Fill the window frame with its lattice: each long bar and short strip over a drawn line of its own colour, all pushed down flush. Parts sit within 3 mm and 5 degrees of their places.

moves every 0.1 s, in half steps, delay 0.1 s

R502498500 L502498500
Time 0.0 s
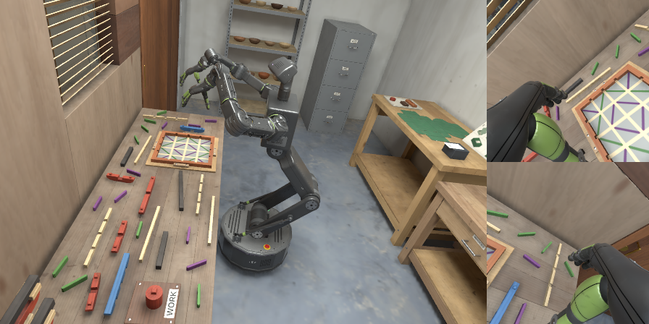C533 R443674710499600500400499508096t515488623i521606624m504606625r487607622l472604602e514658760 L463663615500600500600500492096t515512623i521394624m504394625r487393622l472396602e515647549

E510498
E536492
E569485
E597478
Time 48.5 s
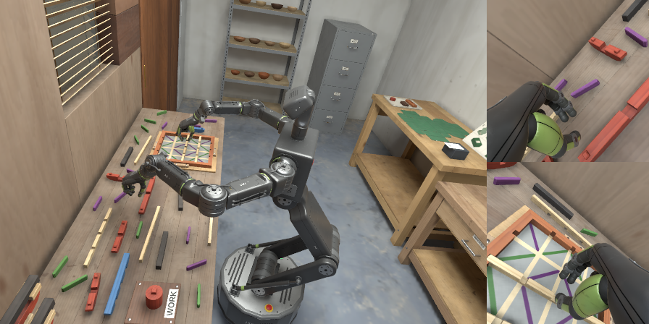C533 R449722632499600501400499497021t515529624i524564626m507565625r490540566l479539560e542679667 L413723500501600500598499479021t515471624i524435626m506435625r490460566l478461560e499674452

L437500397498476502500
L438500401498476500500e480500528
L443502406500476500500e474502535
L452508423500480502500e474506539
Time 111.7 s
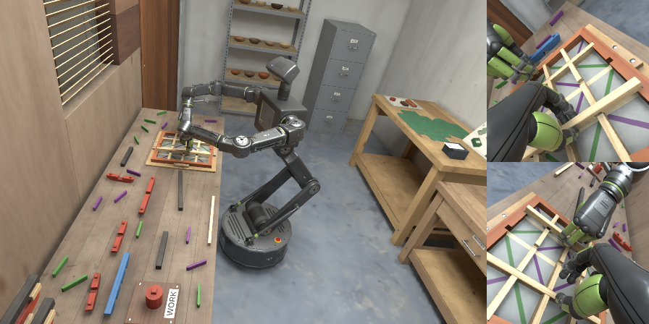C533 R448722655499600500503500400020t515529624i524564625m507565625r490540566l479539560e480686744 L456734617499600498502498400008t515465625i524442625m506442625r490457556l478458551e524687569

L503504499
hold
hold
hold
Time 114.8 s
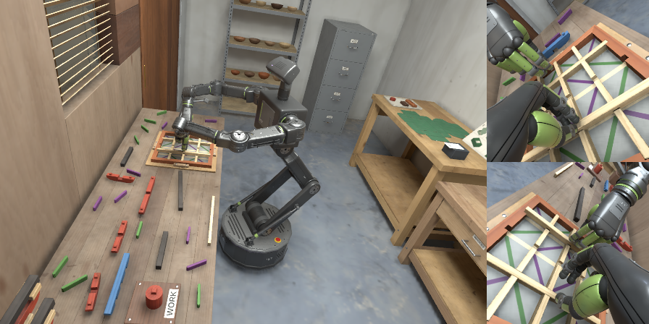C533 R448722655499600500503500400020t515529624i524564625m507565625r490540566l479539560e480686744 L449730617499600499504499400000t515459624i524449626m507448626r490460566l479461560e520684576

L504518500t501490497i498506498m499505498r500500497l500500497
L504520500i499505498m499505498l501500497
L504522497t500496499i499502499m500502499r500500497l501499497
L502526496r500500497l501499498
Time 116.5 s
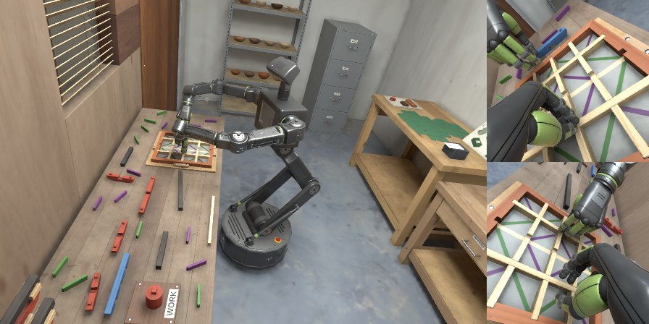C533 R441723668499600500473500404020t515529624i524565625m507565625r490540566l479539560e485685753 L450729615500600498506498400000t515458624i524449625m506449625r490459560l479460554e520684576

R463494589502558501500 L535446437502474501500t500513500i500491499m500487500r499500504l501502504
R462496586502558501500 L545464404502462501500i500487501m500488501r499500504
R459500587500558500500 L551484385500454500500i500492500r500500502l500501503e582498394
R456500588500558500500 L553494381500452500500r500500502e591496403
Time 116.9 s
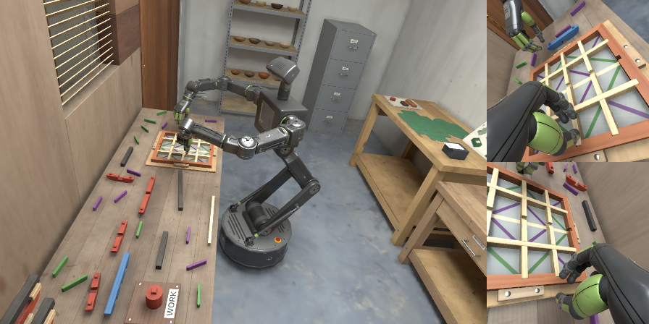C533 R434722685499600500439500421020t515529624i524565625m507565625r490540566l479539560e493681765 L458723598499600499530499405019t515470624i524436626m506436625r490459564l479461558e534682555

R457500590500560500500 L553498381500452500500e596496415
R459500591502560501500 L553500381501452498500r500501501l500500501e595500430
R459498591502560501500 L553498381501452498500e596498442
R458498589500558500500 L553498381500454500500e593492452
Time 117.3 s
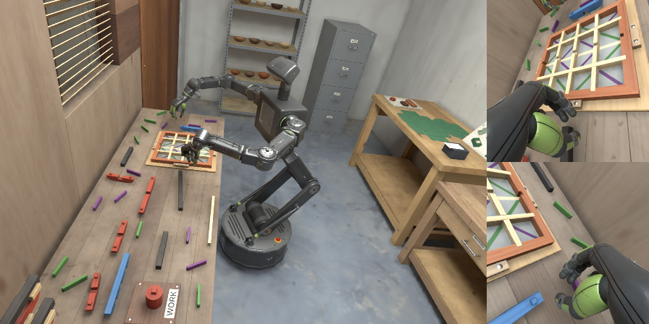C533 R423723707499600500408500460020t515529624i524565625m507565625r490540566l479539560e499679770 L470723569500600499566499425021t515471624i524435626m506435626r490460566l478461560e555681539

R458500589500558500500 L554500379500454500500e588492460
R456498588502560501500 L553498381500452500500e584494469
R458498589502560501500 L552498383500452500500e584494476
R458500589500558500500 L553500381500452500500e575492483
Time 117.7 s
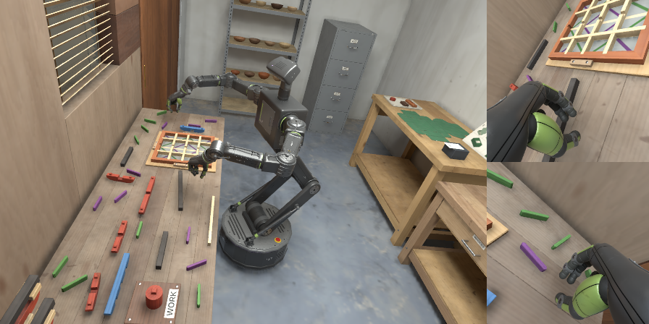C533 R415723724500600500400500498020t515529624i524565625m507565625r490540566l479539560e500679771 L480723547500600499586500449021t515471624i524435626m506435626r490460566l478461560e574680531

R458500589500558500500 L553498381501452498500
R458498589502558501500 L552496383500452500500
R459500587502558501500 L552500383500454500500
R461502583502556501500 L548502390500456500500
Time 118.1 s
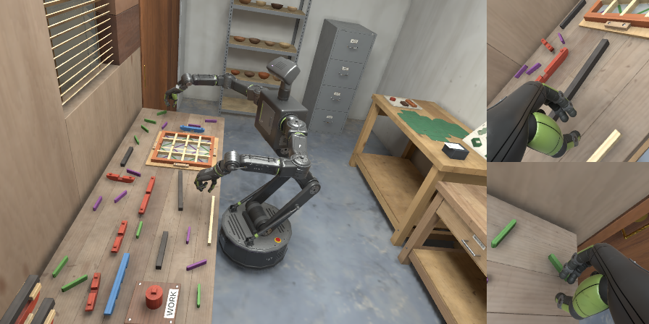C533 R405723743500600500409500541020t515529624i524565625m507565625r490540566l479539560e497680768 L492723521500600500598500482021t515471624i524435626m506435626r490460566l478461560e588679530

R466508570502548501500 L540510410500464500500
R474514554502536501500 L532514433498474499500
R486512531500520500500 L519510463498484499500
hold
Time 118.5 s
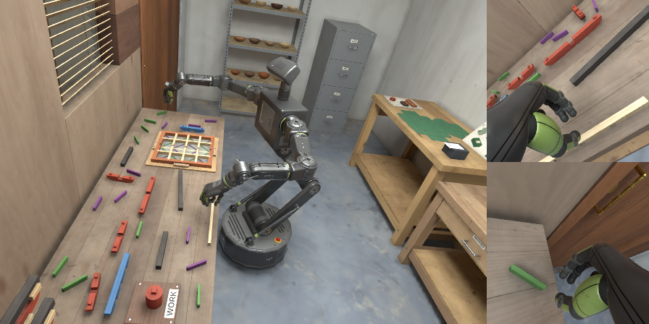C533 R399726755500600500423500564020t515529624i524565625m507565625r490540566l479539560e492681763 L498726506500600500600500503021t515471624i524435626m506435626r490460566l478461560e593679529

hold
hold
hold
hold
L499498502
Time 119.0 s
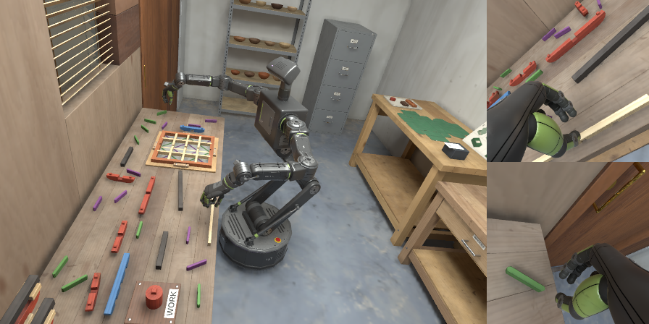C533 R399726755500600500423500564020t515529624i524565625m507565625r490540566l479539560e492681763 L499726506500600500600500503021t515471624i524435626m506435626r490460566l478461560e593679529

hold
L501498503
hold
hold
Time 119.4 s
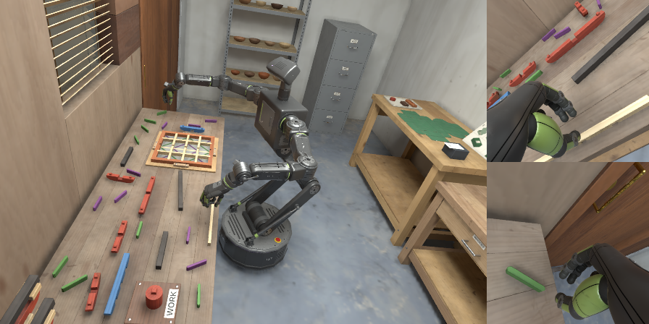C533 R399726755500600500423500564020t515529624i524565625m507565625r490540566l479539560e492681763 L498726506500600500600500503021t515471624i524435626m506435626r490460566l478461560e593679529

hold
R485500481 L506522505
R468506461 L511544510
R463522454502502501500 L508554506500498500500
R468536461e468508454 L503550504e504504502
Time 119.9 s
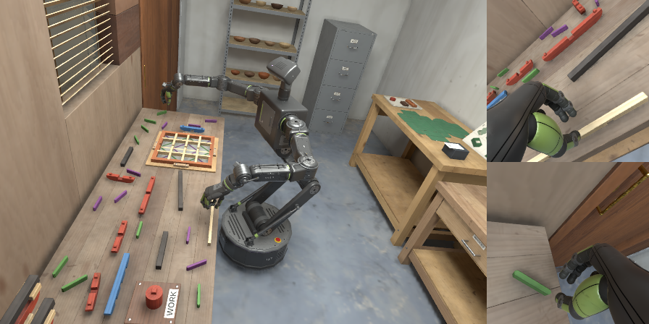C533 R395727750500600500423500564020t515529624i524565625m507565625r490540566l479539560e487683756 L499732508500600500600500504021t515471624i524435626m506435626r490460566l478461560e594681530

R481546476 L503542504
R495544493 L501528503t500496501i500506500m500506500
R502540501 L504516502
R502528501t500504500i500495500m500495500 L502506501t500495500i499506500m500506500
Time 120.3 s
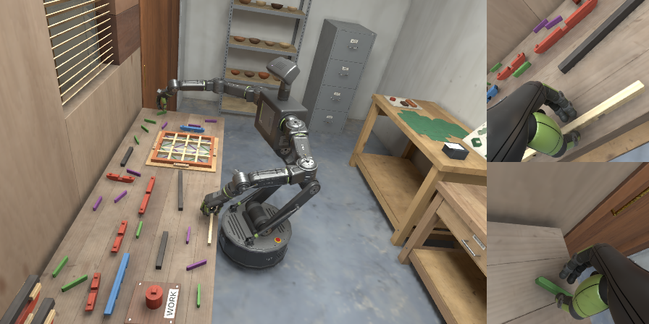C533 R391737746500600501424500565020t515529624i524565625m507565625r490540566l479539560e484686752 L499741508501600500600499504016t515469625i524438626m506438626r490460566l478461560e594682530

R503516499 Lt500494500i499506500m500506500
R503506499t500504500i499495500m500494500 L502500501t500494500i500506500m500506500
R502502501t500504500i499495500m500494500 Lt500497499i500502499m500502499
Ri500495500m500494500 Lt500492497i499503498m500503498r500499499l501500499
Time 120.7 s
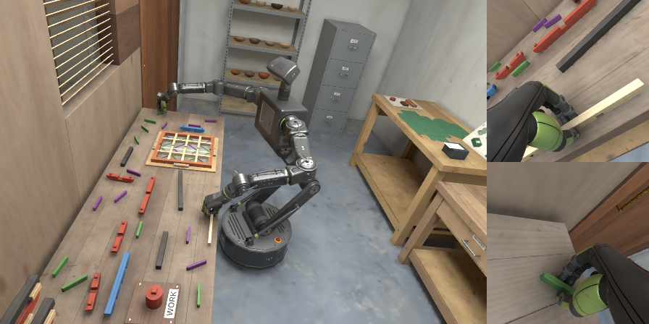C533 R391740745500600501424499565011t515533624i524559625m507559626r490540566l479539560e484687752 L499741508500600500600500504009t515467626i524443627m506443627r490460566l478461560e594682530

Rt500504500i500494500m500494500 Lt501489496i499504498m500504497r500500497l501500497
Rt500501500i500499500m500498499
Rt500506498i499498499m499497498r500500499l500500499 Lt501491497r500500497l501500497
R503496499t501510497i499497498m499497497r500500497l500500497 L502494501i499505498r500500497l501500497
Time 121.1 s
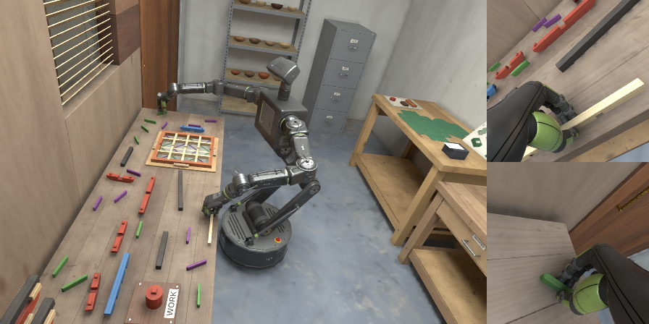C533 R391740746500600501424499565007t515534625i524556626m507556626r490540566l479539559e484687752 L500741508500600500600500504008t515466625i524443626m507443626r490460563l479461556e594682530

R502490501 L502488501
R502466501i499495498m500495498r500500497l501500497 L500466500r500500497l500500498
R502442496r500500497 L501440503
R506426480r500500497l501501498 L500422509499504502500i499504499r500499497l500499498
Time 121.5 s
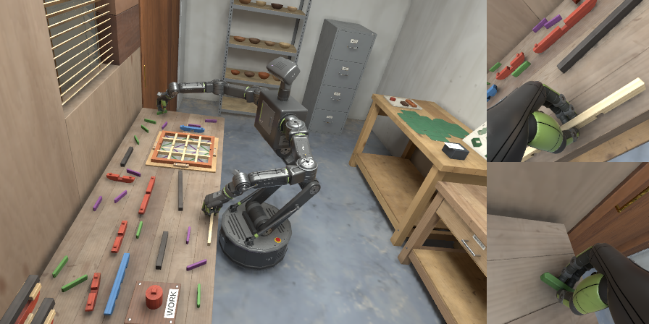C533 R391736745500600501424499565006t515535624i524556625m506556625r490540562l479539556e484685752 L499737508500600500600500504008t515466624i524443625m507443626r490460560l479461554e595681530

R512428459r500500497l500500498 L496420521500508500500
R521450430 L485434546500516500500
R526472403r500501497l500500498e483490476 L476452571500524500500
R528486386e483490468 L470472588500530500500r499499499l500499499
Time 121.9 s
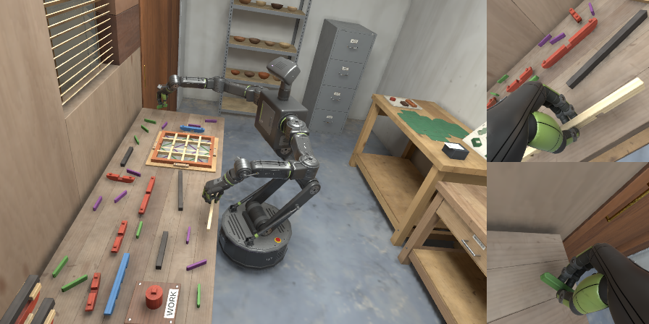C533 R395723731500600501424499565006t515535624i524556625m507555626r491540559l479540553e483681750 L496721517500600500600500493008t515466624i524443626m507443626r490459558l479460552e593678529

R530494382 L469488594500534500500
R532498383r499501499l500501499 L470496597500534500500
R532496383 L469496599500534500500r500498499e461498502
R532496383 L471498600500534500500
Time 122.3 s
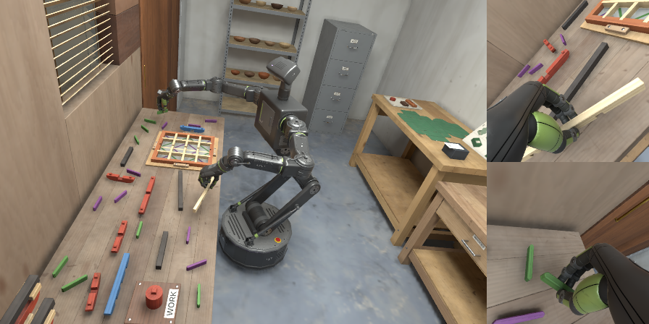C533 R400723708499600501424499565006t515535624i524556625m507555626r490542557l479541552e478681740 L490720535500600499596500471008t515466624i524443626m507443626r490459557l478459551e585678530

R532496382t500509497r500501499l500501499 L468496601500536500500
R532496383 L469498599500536500500
R532496383e481496416 L469498599499534502500
R531496385e486492414 L469498599499534502500
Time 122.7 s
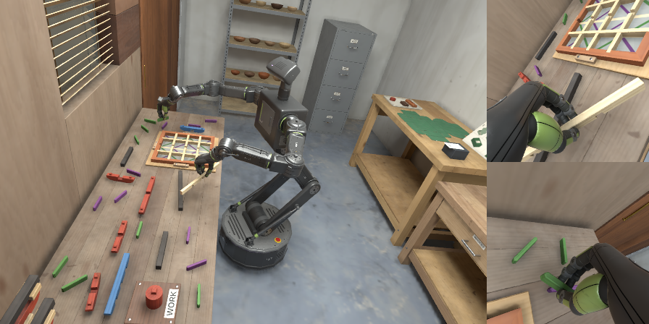C533 R407722682500600501424499565006t515535624i524556625m507555626r490542556l478542551e473682724 L482720556500600499585499447008t515466624i524443626m507443626r490457556l479459551e573679532

R530496391498500499500 L469496599500534500500
R524498415 L469496599500534500500e428502526
R517496441 L468496601501534503500e425502531
R508498475 L468498601499534502500e428502535
